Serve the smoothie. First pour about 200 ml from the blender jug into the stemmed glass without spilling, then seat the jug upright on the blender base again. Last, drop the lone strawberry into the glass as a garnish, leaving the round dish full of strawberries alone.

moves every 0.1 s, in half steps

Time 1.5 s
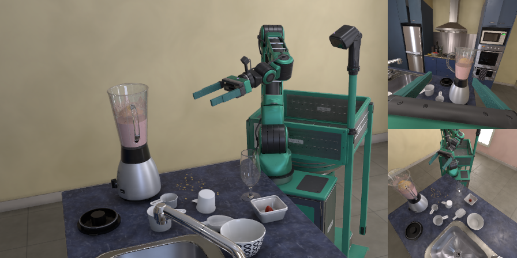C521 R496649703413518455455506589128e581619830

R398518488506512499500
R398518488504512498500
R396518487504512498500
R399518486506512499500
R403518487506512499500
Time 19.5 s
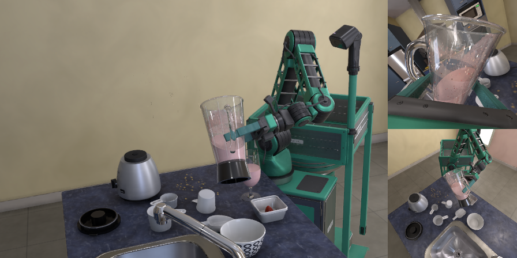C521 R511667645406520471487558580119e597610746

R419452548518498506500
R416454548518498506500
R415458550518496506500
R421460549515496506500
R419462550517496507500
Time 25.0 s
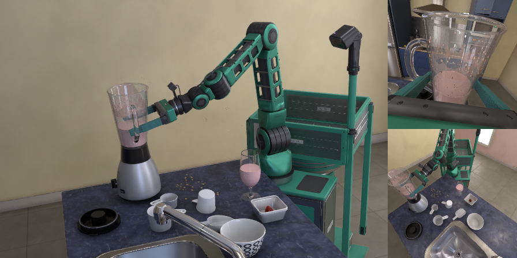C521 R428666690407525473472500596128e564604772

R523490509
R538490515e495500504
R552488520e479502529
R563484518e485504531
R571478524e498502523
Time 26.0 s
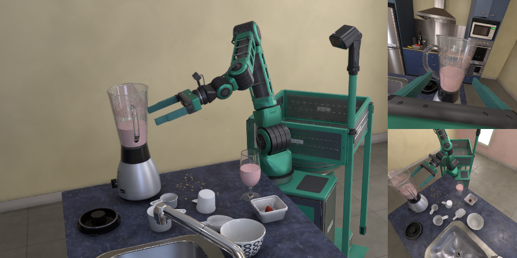C521 R451660697407525472471500596128e552609801

hold
hold
R520488492501500498460
R543476482502500494460
R569466469503500490460e519486447
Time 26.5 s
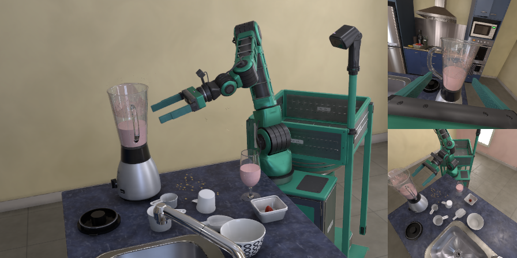C521 R455657695408526472471500596126e552609801

R586464459504500488460e522484439
R598466452504500488460e531480429
R600472454504500488460e540480423
R604480451504500488460e546480419
R602488450505500486486e560480417
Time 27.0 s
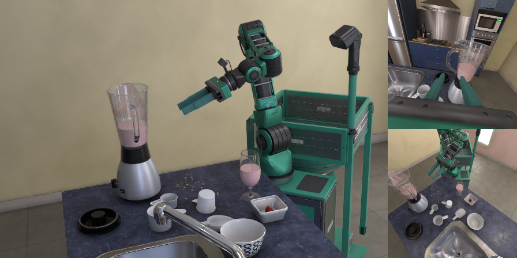C521 R482650681412538473471500596048e556607792

R605498450503500485500
R604504451503502485500
R601512452504500488500
R601518452504500488500
R600526456504500488500
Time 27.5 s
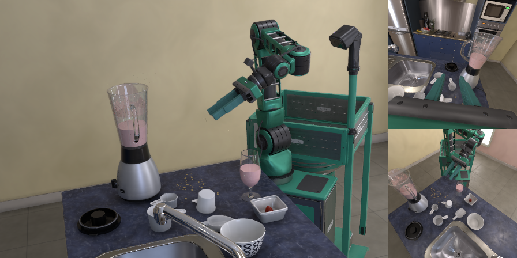C521 R506652669416549475472500596044e568604777

R600534454505500486500
R596544456505500486500
R593552456503500485500
R588556460502500487500
R585562460504500488500
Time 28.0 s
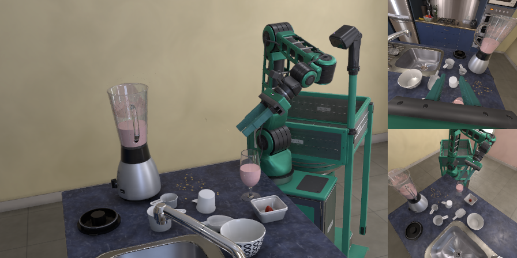C521 R532666656423560477472500596044e579605762

R582574461505500486500
R575580465503500485500e553516437
R567584469503500485500
R567590472503500485500
R556596474503500485500
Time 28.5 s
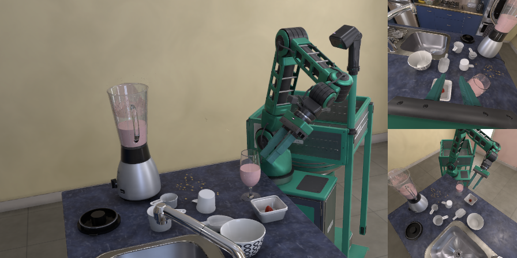C521 R550689646431569480473500596044e590608750

R552598476502498487500
R544600480503500485500
R539600484505500486500
R527584487504500488500
R520558492501498491500
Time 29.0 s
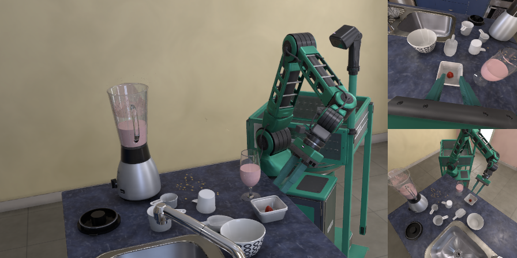C521 R559712642437576483473499596044e595611740

R510530497
hold
hold
hold
hold
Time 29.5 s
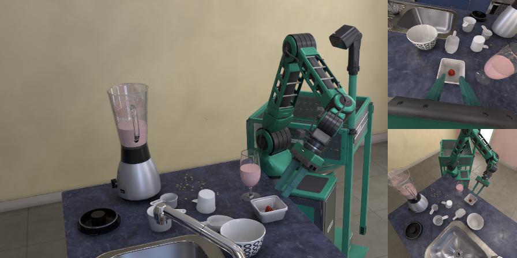C521 R560716641439578483472500596044e595612739

hold
R491512499
R480526493
R469540488
R465546487
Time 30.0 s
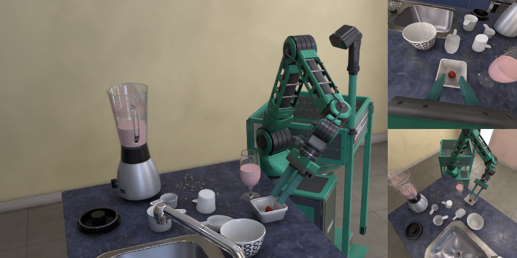C521 R555723639439578483472500596044e595613736

R464546489
R470538493
R476532495
R479524495
R490514497
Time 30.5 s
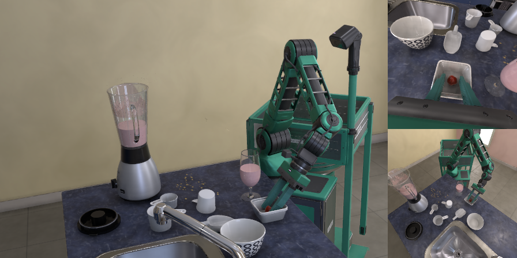C521 R548732636439578483472500596044e595615729

R497504500
hold
hold
R500496503500500500497
R500498503500500500496
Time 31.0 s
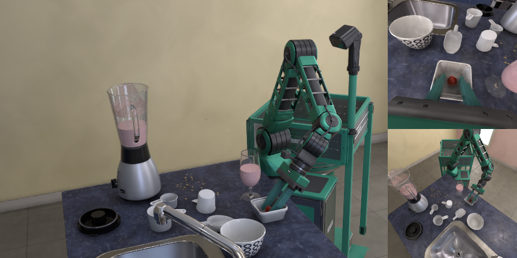C521 R548732637439578483472500596044e594615729

hold
hold
hold
R502498501500500500497
hold
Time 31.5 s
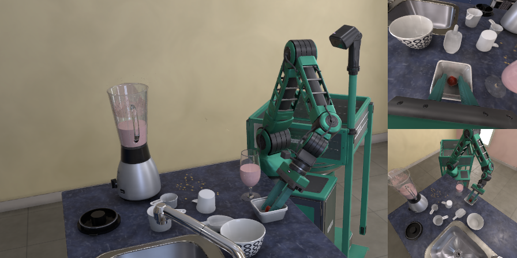C521 R548732636439578483472500596037e594615729

R503496502500500500497
hold
R500498503500500500497
hold
hold
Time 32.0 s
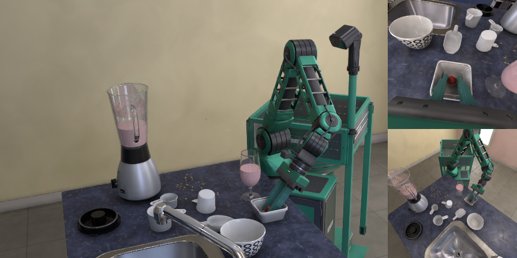C521 R548732637440578483472500596031e594615729

hold
R503498502500500500497
R503498502500500500496
hold
hold
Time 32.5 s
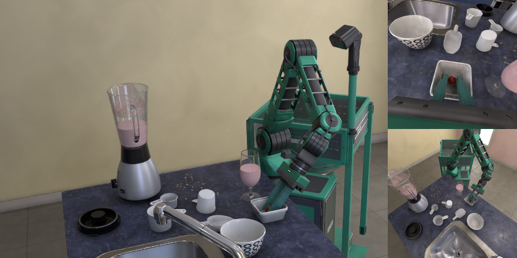C521 R548732637440578483472500596028e594615729

R502478501
R503454502
R506424505
R509406504
R507392507
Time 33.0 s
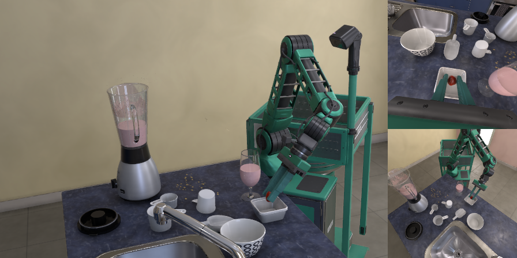C521 R549716637440578483472500596028e592612736

R505388511499498502500
R504388518499494502500
R499388526498492503500
R490394537498486503500
R484400553498480506500
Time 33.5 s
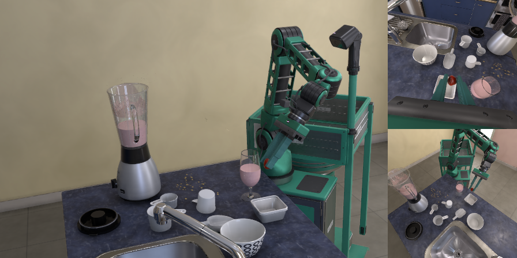C521 R548690642440577477466501594028e586607751

R477420567498474506500
R468438578497470508500
R463462586495468506500
R463484589495466506500
R466516579498470506500e420514598
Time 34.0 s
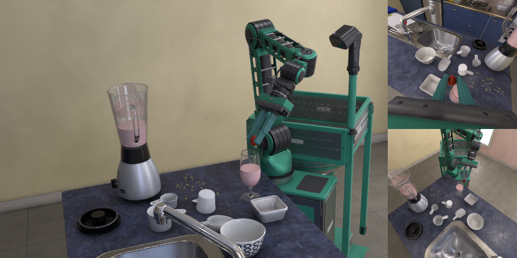C521 R539677664446572457439501579028e564605784

R473540565498474506500e435516569
R487550535
R496544519500494500500
R502526504
hold
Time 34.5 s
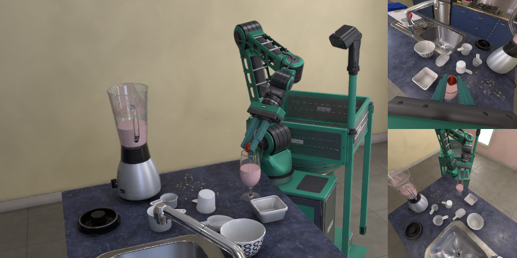C521 R536687671449571451431500573028e553608796

hold
hold
R503498502
hold
R505498504
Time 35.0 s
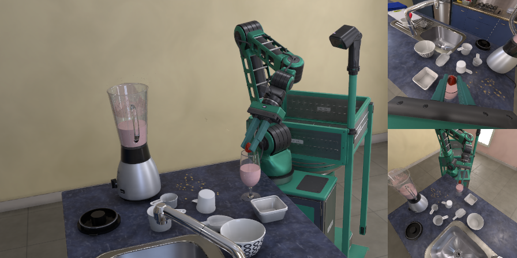C521 R536687671449571452432500573028e553608796

hold
hold
hold
R503498502500500500528
hold
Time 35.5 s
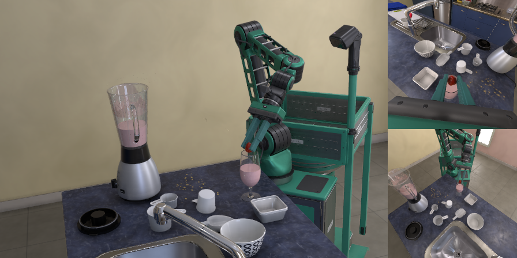C521 R536687671449571452432500573028e553608796

hold
hold
R500498503
hold
hold
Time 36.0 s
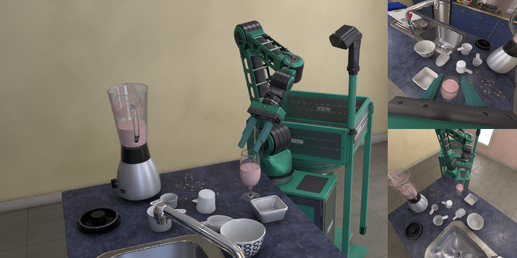C521 R536687671449571452432500573056e553608796

R503498502
hold
hold
hold
R507482507
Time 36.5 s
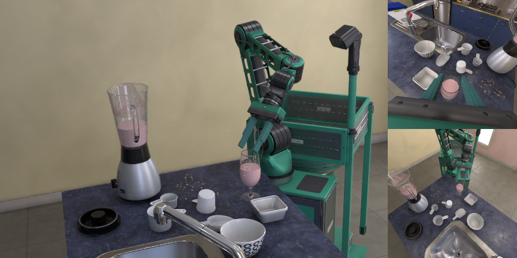C521 R536687671449571452432500573056e553608796

R512462511
R516440516
R520424517e507498493
R520414520e509496491
R519418518e514494488
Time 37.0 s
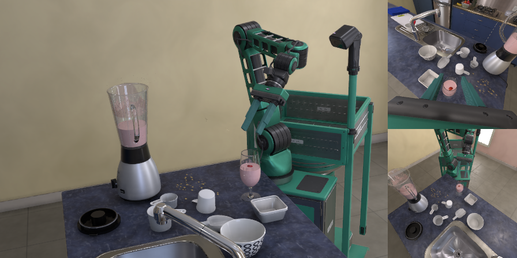C521 R540669674449571451431501573056e552609800

R516434516e516494484
R512456511
R508478506
R505492504
hold
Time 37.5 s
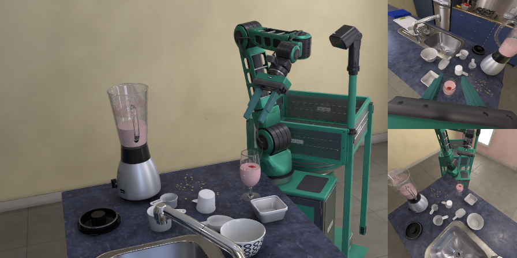C521 R542661676449571452431500573056e554609800

hold
hold
hold
hold
hold
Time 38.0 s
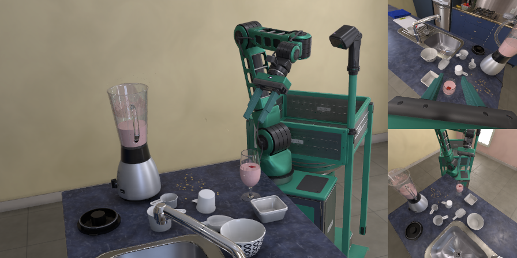C521 R542661676449571452432500573056e554609800

hold
hold
hold
hold
hold
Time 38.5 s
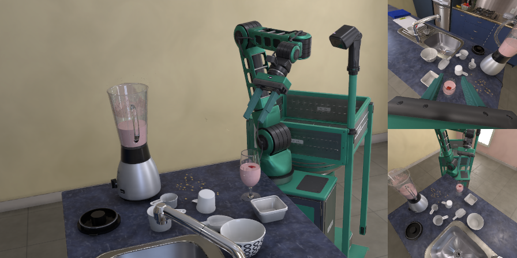C521 R542661676449571452432500573056e554609800

hold
hold
hold
hold
hold
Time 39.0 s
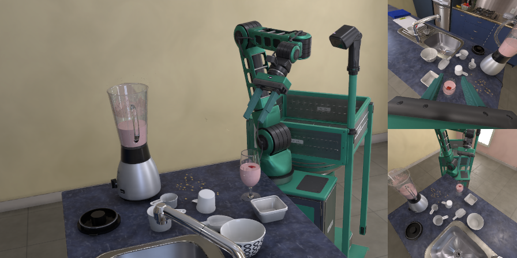C521 R542661676449571452432500573056e554609800

hold
hold
hold
hold
hold
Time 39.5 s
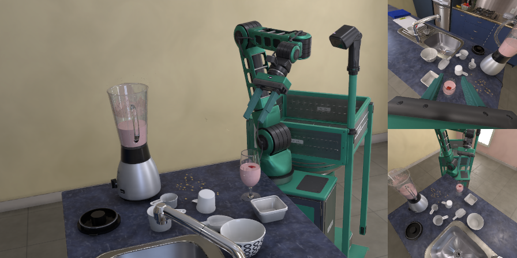C521 R542661676449571452432500573056e554609800

hold
hold
hold
hold
hold
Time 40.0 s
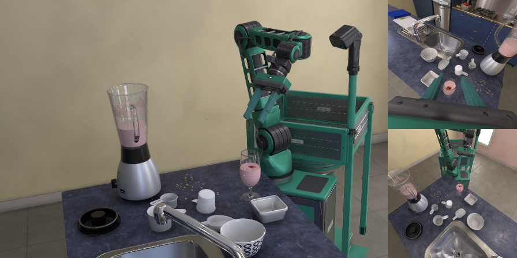C521 R542661676449571452432500573056e554609800

hold
hold
hold
hold
hold
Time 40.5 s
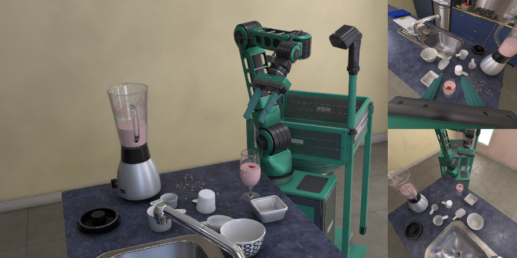C521 R542661676449571452432500573056e554609800

done
